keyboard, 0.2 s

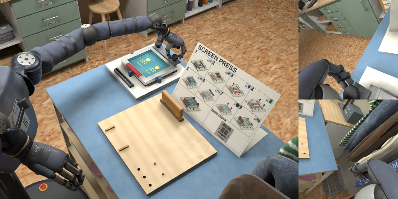R -236 734 425, 0 100 0, 99 0 -15, 96, tips 15 -12 123, 21 106 124, 4 106 125, -13 107 122, -28 104 102. L 132 985 1240, 0 100 0, -100 0 -7, 36, tips 16 -22 124, 24 -72 125, 6 -72 125, -10 -41 58, -22 -40 53. Base. Camera 1933, 0 72 69, 100 0 0

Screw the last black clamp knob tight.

L> q17 z4 ring 0 0 2 little 0 0 2
